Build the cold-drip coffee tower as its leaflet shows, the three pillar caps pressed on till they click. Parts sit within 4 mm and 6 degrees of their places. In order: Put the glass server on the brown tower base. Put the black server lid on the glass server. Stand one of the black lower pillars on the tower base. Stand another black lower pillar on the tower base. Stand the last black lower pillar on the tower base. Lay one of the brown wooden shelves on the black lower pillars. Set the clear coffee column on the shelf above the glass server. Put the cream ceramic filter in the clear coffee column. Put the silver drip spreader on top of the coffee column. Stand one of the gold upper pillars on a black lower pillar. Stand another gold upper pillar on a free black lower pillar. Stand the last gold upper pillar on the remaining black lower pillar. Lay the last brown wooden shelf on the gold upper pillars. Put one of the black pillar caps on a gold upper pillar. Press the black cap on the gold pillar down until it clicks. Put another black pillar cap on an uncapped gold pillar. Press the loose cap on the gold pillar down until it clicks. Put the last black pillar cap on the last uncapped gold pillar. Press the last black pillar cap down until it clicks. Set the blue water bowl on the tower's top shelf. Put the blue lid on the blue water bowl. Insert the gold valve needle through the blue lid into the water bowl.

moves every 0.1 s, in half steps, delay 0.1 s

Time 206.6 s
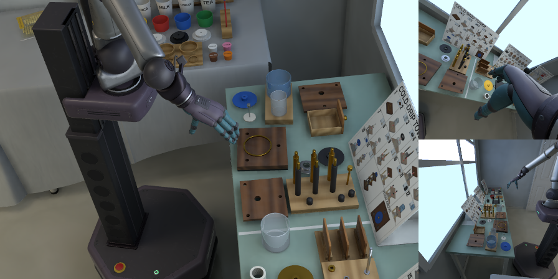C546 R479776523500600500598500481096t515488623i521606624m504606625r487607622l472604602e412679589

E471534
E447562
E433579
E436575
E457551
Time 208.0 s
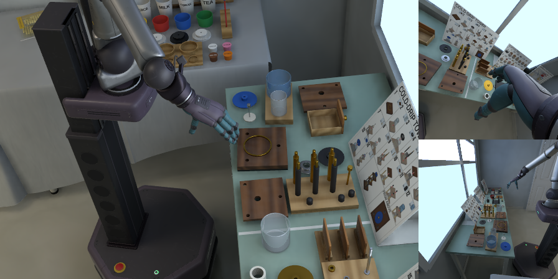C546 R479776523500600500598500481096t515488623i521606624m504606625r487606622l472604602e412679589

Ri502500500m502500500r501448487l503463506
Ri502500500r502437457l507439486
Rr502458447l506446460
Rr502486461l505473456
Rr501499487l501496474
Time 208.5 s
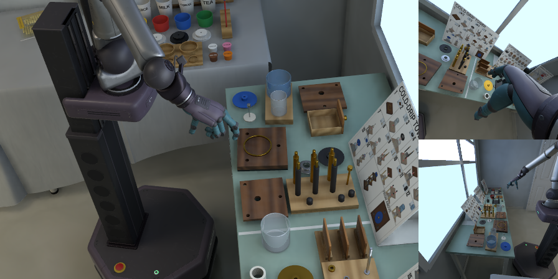C546 R479776523500600500598500481096t515488623i523606624m506606625r490540571l479538572e412679589

Rr500500498l500500491
R500502500t500501500i500498501r500500497l500501494
R509516495500506500500t500505501i500496501m500497500
R521536488500512500500t500501500i500499501m501500500
R535562479500518500500m500499500
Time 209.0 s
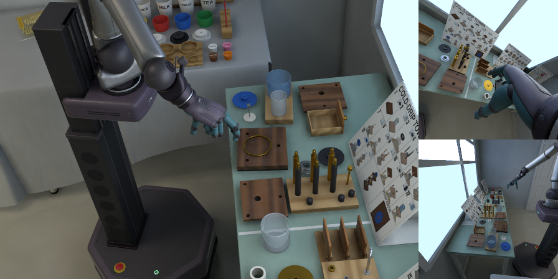C546 R481778523500600500598500478096t515491624i523603625m506605625r490540567l479539560e414679588

R545580471500524500500
R554594466500528500500m500499500
R558600465500532500500
R561604463500532500500
R561606463497532499500
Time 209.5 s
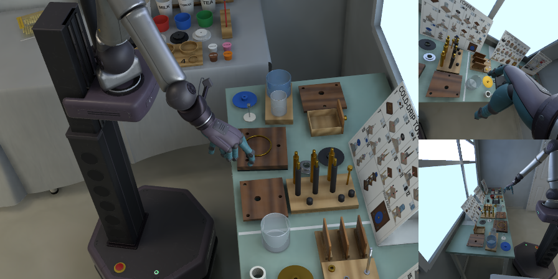C546 R492798515499600501591501459096t515489623i523602625m506605625r490540566l479539559e426685573

R561606463497532499500
R559606464497534499500
R559604464500534500500
R561604463500534500500
R563604463497532499500
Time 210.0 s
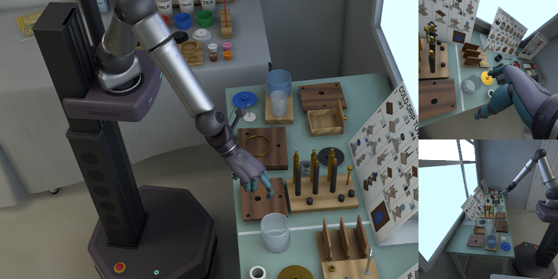C546 R506821507499600501579501438096t515489623i523602625m506605625r490540566l479539559e441699556

R561602463497532499500
R554596468497530499500e565590456
R546590473497526499500
R532574482497518499500
R519556489499510498500
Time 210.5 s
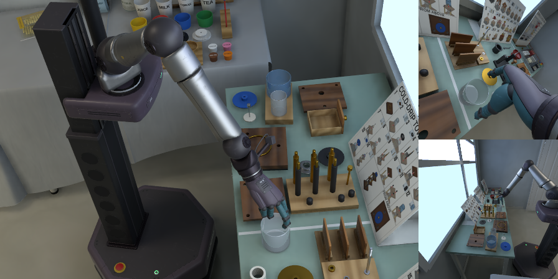C546 R517842501500600500564500424096t515489623i523602625m506604625r490540566l479539559e455718547

R509532495
R501514497
hold
hold
hold
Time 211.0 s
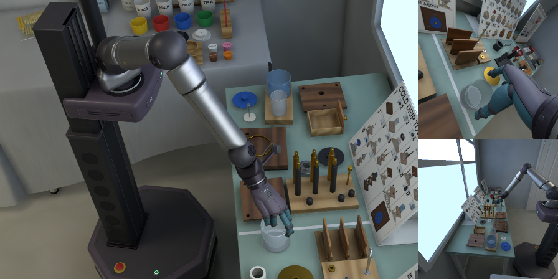C546 R518846500500600500563500422096t515489623i523602625m506604625r490540566l479539559e455721544

hold
hold
R497498503
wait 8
R496512501
R496526501
R496536501
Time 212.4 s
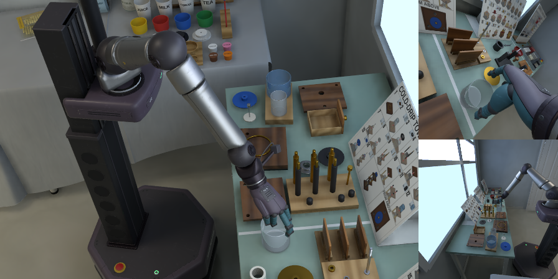C546 R518847500500600500563500422096t515489623i523602625m506604625r490540566l479539559e455723543

R498538501
R498532501
R499528503
hold
hold
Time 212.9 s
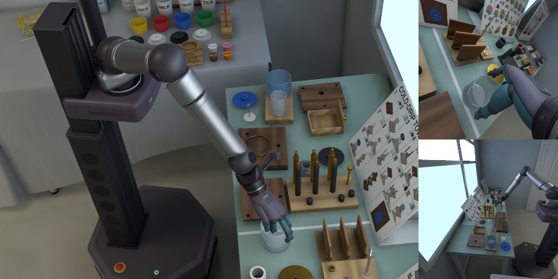C546 R518854500500600500563500423096t515489623i523602625m506604625r490540566l479539559e454728539

R498500501
Rt500509501i501497500m500495500
Rt500510501i501497500
Ri500502499m500495500
Rt500502501m500495500
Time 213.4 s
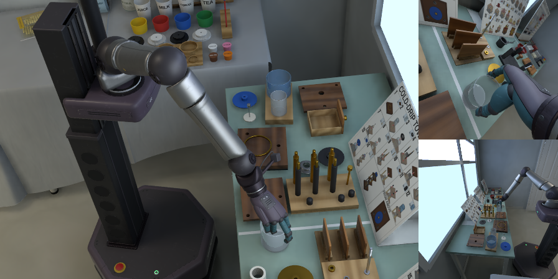C546 R518855500500600500563500422089t515496624i524599626m506600625r490540566l479539559e454729538

Rm500495500
Rm500495500
Rt500501500m500495500
Rm500495500
Rm500495500
Rt500507501i500501500m500498500r500500499
Rt500516502i500497501m500495500r500500497l500500497
Rt500522502i500494501m500492499l501500497
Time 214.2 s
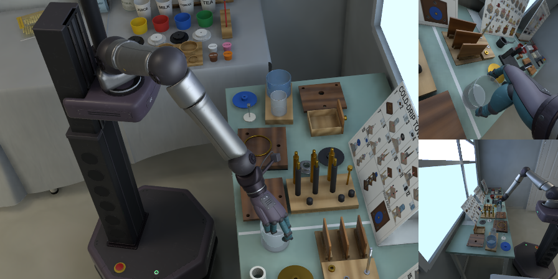C546 R518855500500600500563500422086t515496624i523600626m506593625r490540566l479539559e454729538

Rm500490499r500500497
Ri500494501m500488499r500500497l501501498
Ri500496501m500487499r500500497l500500498
Rr500500497l500500498
Rr500500497l500500498
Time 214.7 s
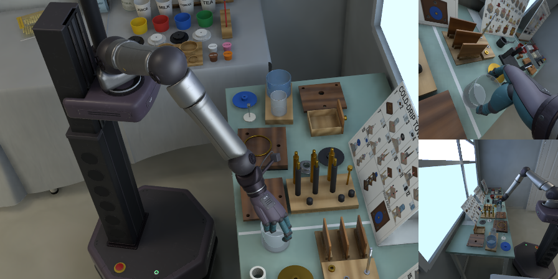C546 R518855500500600500563500422081t515499625i523597627m506594625r490540561l479540555e454729539

hold
Rr500501497l500501498
R498490501
R498474501
R498456507r499501499l500501499
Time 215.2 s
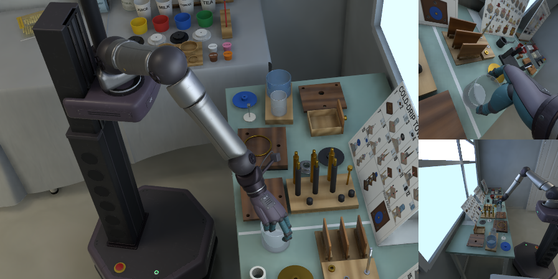C546 R518854500500600500563500422082t515499625i523597627m506594625r490541557l479541552e454728539

R497444520
R495444546e495446534
R491448577r500502499e489444534
R488456604e489448534
R486466622e493454534
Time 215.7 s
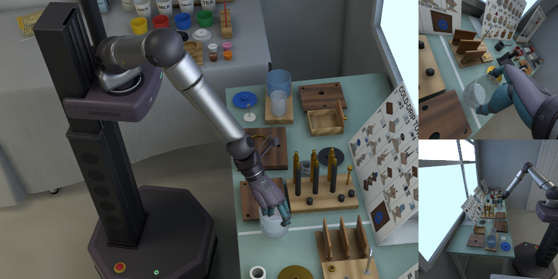C546 R517843511500600500563500422082t515499625i523597627m506594625r490543556l478542551e452717546

R485476632e500462536
R486484634e507470538
R485488637501500502500e514478540
R485492637
R485494637
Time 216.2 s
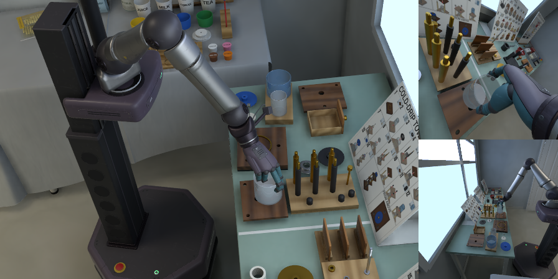C546 R514840540500600500563500422082t515499625i523597627m506594625r490543556l478542551e454710554

R485496637
R484496635e532496544
R484496635e535500545
R484496635e538504548
R485498637e543508555
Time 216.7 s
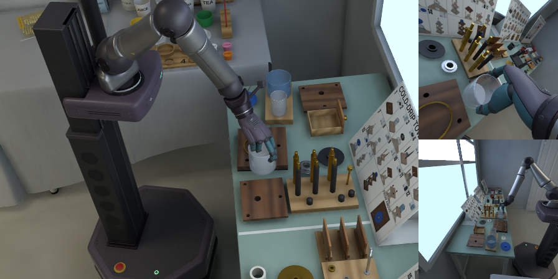C546 R511839569500600500563500422082t515499625i523597627m506594625r490543556l478542551e461709564

R487500630
R486502617
R488510593
R490522563
R495526534
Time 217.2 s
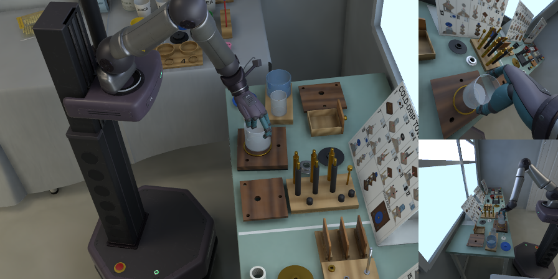C546 R509841591500600500563500422082t515499625i523597627m506594625r490543556l478542551e468711573

hold
hold
hold
R497498499
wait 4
R497498497
hold
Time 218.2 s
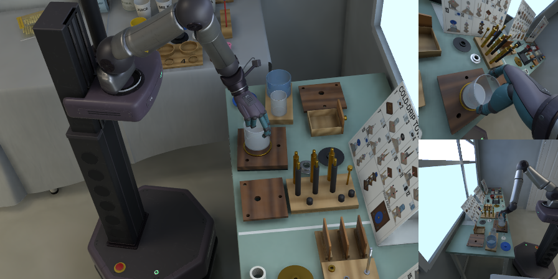C546 R509844594500600500563500422082t515499625i523597627m506594625r490543556l478542551e472715575

hold
hold
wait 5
R499508498
R501518497
R501526497
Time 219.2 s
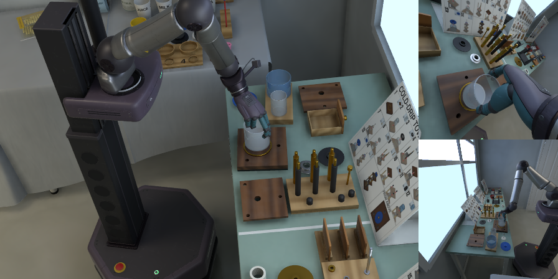C546 R509845594500600500563500422082t515499625i523597627m506594625r490543556l478542551e473716575

R499524498
hold
R497506499
hold
hold
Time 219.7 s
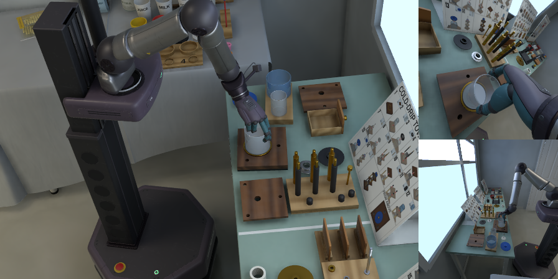C546 R509849594500600500563500422082t515499625i523597627m506594625r490543556l478542551e475719575

hold
R497498499t500513501i499497501m500490500
Rt500504500i500499500m500497500
Rt500499500i500501500m500501500
Rt500497501i500501500m500504500
Rt500497500i500503499m500506500
Rt500493499i500505499m500512500r500498504l500499501
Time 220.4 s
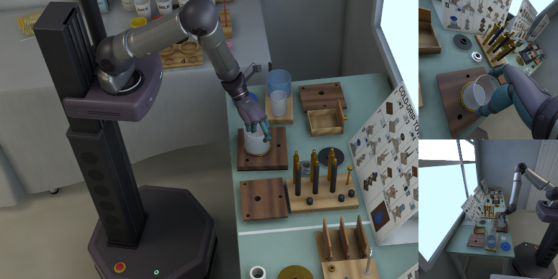C546 R509849593500600500563500422088t515495625i523599626m506596625r490543556l478542551e475719575

Rt501492498i500506498r500499503l501498505
Ri500506498r500498507l500499504
Rt500498500i500503499l500499503
Rr500500504l500500502
Rr500500502
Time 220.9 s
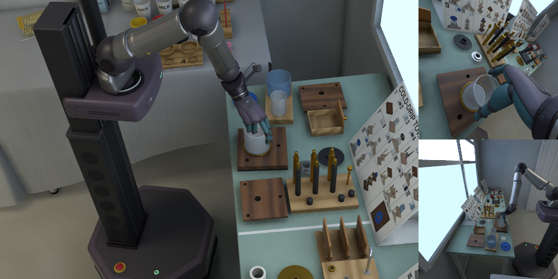C546 R509849593500600500563500422096t515486622i523606624m506606625r490540563l478540556e475719575

Rr500500502l501500502
hold
Rr500500502l500500502
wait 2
R499478498l501499501
R504454499t500504501e473464495
R518430496500498500500t500508503i500497501m500497501r500500499l501500500
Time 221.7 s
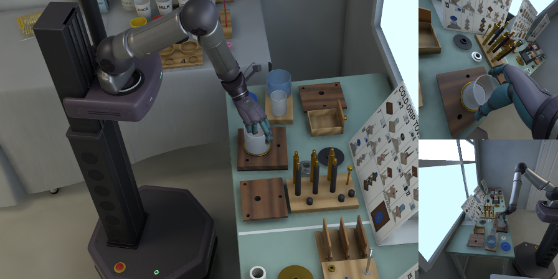C546 R509848593500600500563500422096t515487622i523606624m506607625r490541566l478539559e474719575

R535424490500496500500t500502501m500497500
R557438486500494500500t500504502
R574462482500494500500t500497499
R593494480500492500500
R606520477500492500500
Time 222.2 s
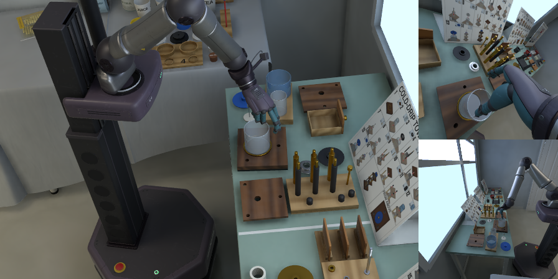C546 R520835591500600500565500424096t515492624i523603625m506603625r490541566l479539559e468710574

R614540474500490500500
R614552474499490498500e550578486
R611558473499490498500
R611562473499490498500
R611562473501492497500
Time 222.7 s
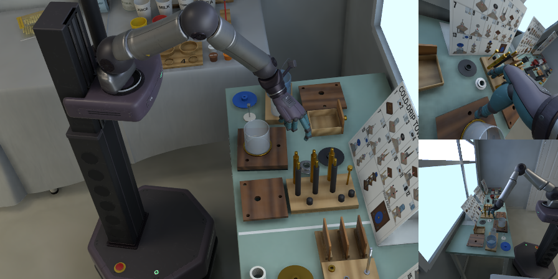C546 R542843587499600500570501429096t515490624i523603625m506603625r490541566l479539559e476722572

R610564476501492497500
R600562477501492497500
R586562480499492498500
R560556485
R535548492
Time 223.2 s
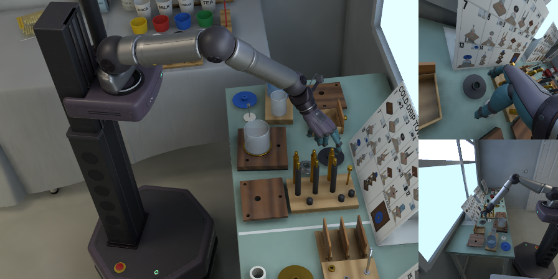C546 R566858581499600500575501434096t515490624i523603625m506603625r490541566l479539559e486746573

R516532497
hold
hold
hold
hold
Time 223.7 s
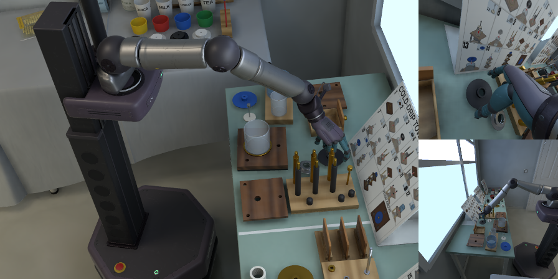C546 R570863580500600500575500434096t515490624i523603625m506603625r490541566l479539559e487750574

hold
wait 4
R497518499
R497538499
R498550501
R500542500
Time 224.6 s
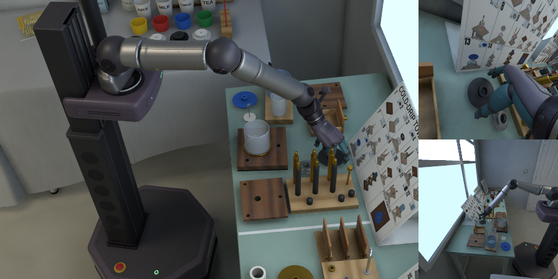C546 R570867580499600500575500434096t515490624i523603625m506603625r490541566l479539559e487752574

R498526501
hold
Rt500508501i500495500m500495500
hold
Ri500495500m500494500
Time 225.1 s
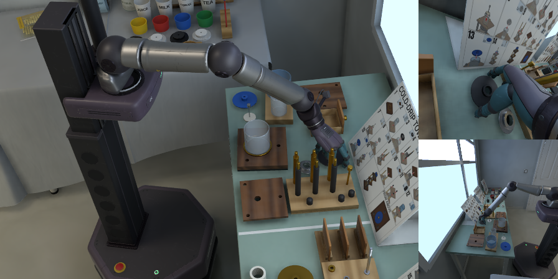C546 R570871580500600499575499434090t515496624i523599625m506602625r490541566l479539559e488757575

Rt500505500i500495500m500493501
Rt500505500i500495500
Rt499500500i501500500m500493501
Rt500499500i500501500
hold
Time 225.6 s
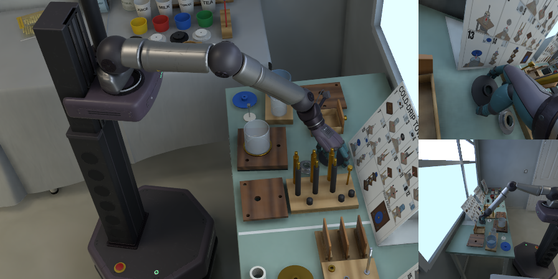C546 R570871580500600499575499434086t515497624i524597625m506600625r490541566l479539559e488757576

hold
Rm500494500
Rt500502500i500499500m500499500
Rt500508501i500495501m500496501
Rt500514501i500492501m500493501r500500497l500500498
Rt500518501i500490501m500490501
Rr500500497l500500497
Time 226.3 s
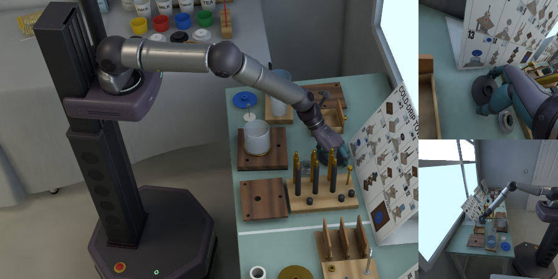C546 R570871580500600499575499434082t515500624i524596625m506598625r490541564l479539558e488757576

Ri499490501m500490500r500500497
Rt502516500l501501498
Rr500500497l501501498
Rl500501498
Rr500501497l500500498
hold
R494496502r500501498l500501498
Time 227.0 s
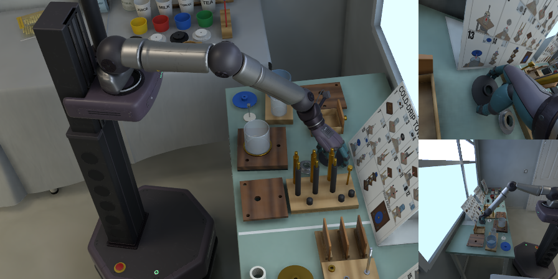C546 R570871580500600499575499434081t515500624i524596625m506597625r490541558l479540553e488757576

R494480502
R492460501r499501498l500501498
R485440501
R466430506
R443424512
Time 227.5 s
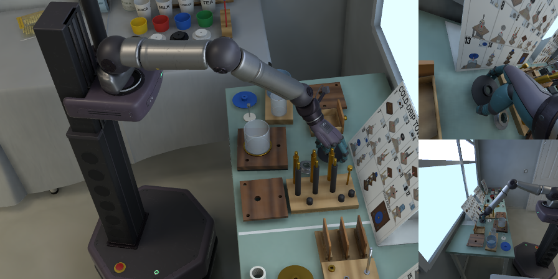C546 R568863581500600500575500434081t516500624i524595625m506596625r490542556l478542551e487749574

R421420515
R409420518
R401420520e453400487
R397424522e449406488
R393430521
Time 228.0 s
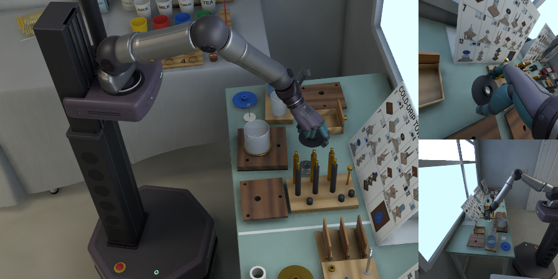C546 R549847585500600500575500434081t516500624i524595625m506596625r490542556l478542551e478727571

R388440525
R383450524
R380462526
R382472525
R385482524t500517501r500501500e467460503
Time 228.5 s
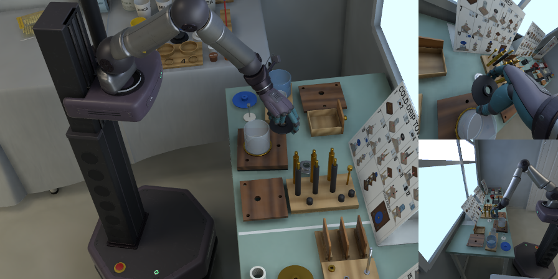C546 R525836591500600500575500434081t516500624i524595625m506596625r490542556l478542551e468711573

R403490520e477474500
R422502515
R448512510
R469522507
R482522504
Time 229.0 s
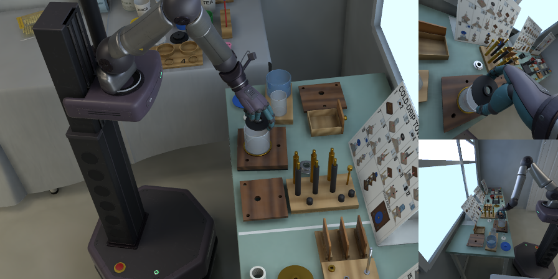C546 R510836594500600500575500434081t515500624i524595625m506596625r490543556l478542551e465708573

hold
hold
R497500499500498500500
hold
hold
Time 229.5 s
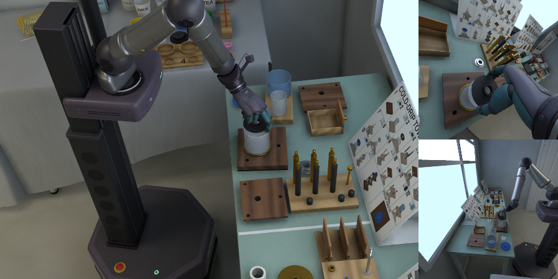C546 R509839594500600500576500435081t515500624i524595625m506596625r490543556l478542551e467710573

hold
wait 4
R497510499
R497522499
R497528499
R499524498
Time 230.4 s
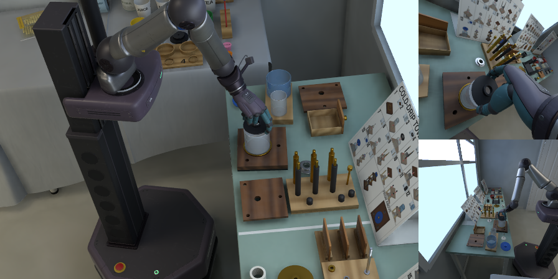C546 R509842594500600500576500435081t515500624i524595625m506596625r490543556l478542551e469713572

R497516499
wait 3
R498500501
hold
hold
R497500499
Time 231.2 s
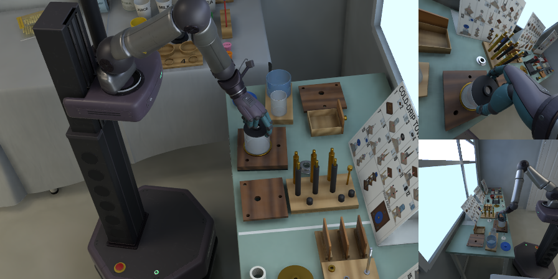C546 R509844594500600500576500435081t515500624i524595625m506596625r490543556l478542551e470715572

hold
Ri498490501m501492500
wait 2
R497500499
R497502499t500513501i499493501m501494500
Rt500504500i500498500m500498500
Rt500499500i500501500m500501500
Rt500497500i500503500m500503500
Rt500495500i500505500m500505500
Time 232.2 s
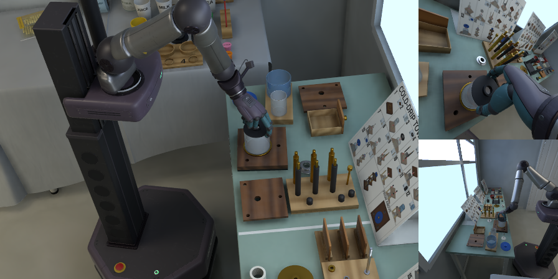C546 R509845594500600500576500435084t515498624i524597625m507597625r490543556l478542551e471715572

Rt500492499m500508500r500499502l500499504
Rt500494499i500504500m500504500r500498506l500499503
Rt500497500r500499504l501498506
Rl500499503
Rr500498503l500500503
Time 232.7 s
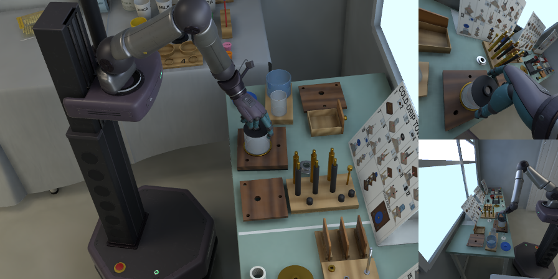C546 R509845594500600500576500435096t515490623i524603625m507604625r490541561l478540555e471715572

Rr500498504l500500502
hold
Rr500500502l501500501
Rl501500501
Rr500501501
Rr500501501
Rl500499501
R499486498
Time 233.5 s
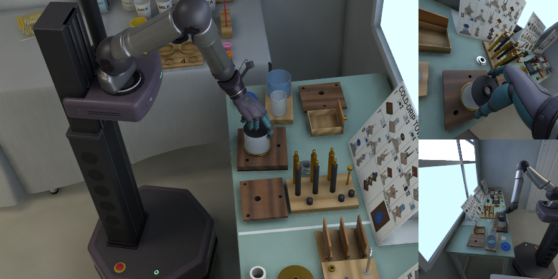C546 R509845594500600500576500435096t515490624i524603625m507604625r490540566l479540559e471715572

R501466496
R507444485t500513500i500488500m500487500
R517432464
R531432438t500512500i500490499m500487500e436444482
R544436414t500511500i500490500m500488501e438454473
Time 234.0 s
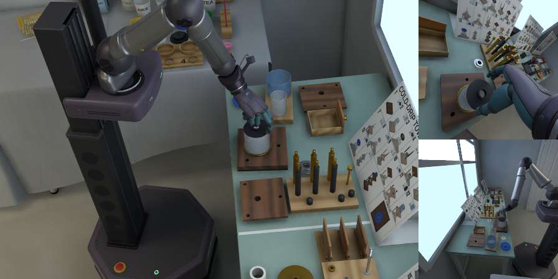C546 R511836591500600500576500435075t515502624i524591626m507592625r490540566l479539560e462706572

R553444398t500513500i500488500m500488500e443466471
R559450390t500513500i500488500m500488500
R560456388t500511500i500488500m500488500
R560462388t500509500i500488500m500489500
R561468385t500508500i500495500m500495500
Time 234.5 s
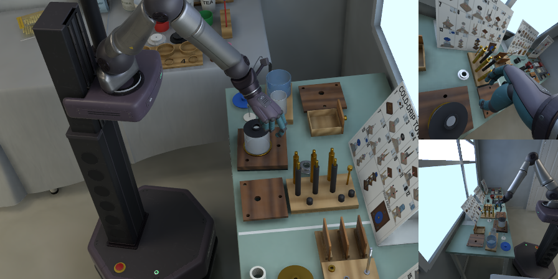C546 R523825569499600500576501435040t515519624i524574626m507574625r490540566l479539560e452701566

R561476385t500503500i500495500m500496500
R559484390t500503500i500498500
R552492401i500497499m500497499
R540504422t500508498i500495499m500495498r500500498l500501498
R526518446t500501500i501500500m499500500r500500501l501500500
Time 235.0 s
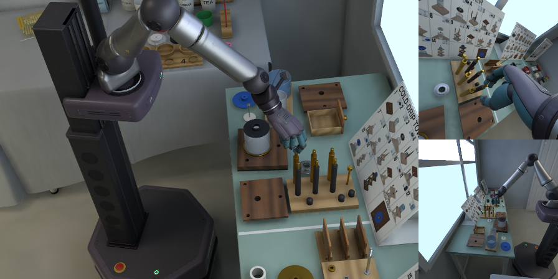C546 R535821546499600500576501435027t515525624i523567625m507567625r490540566l479539560e453705559

R513522472499500498500i500501501m500501501r500500501
Rr500500501l500500501
hold
hold
hold
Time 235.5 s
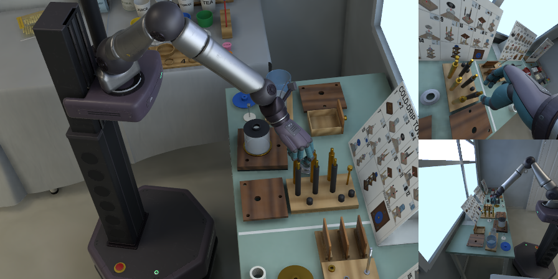C546 R538824540500600500576500435027t515526624i524568626m507567625r490540566l478539560e454708557

hold
R499500503
hold
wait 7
R496520501e509514490
R496542501e519528487
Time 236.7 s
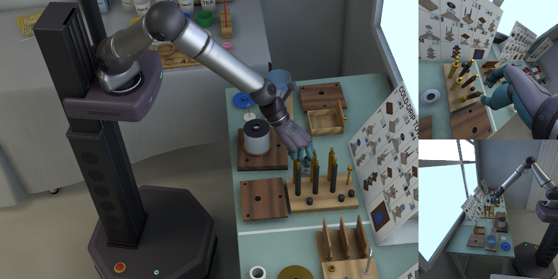C546 R538825541500600500576500435027t515526624i524568626m507567625r490540566l478539560e455709557

R496562501
R498566501
R498558501
R498544501
R498526501
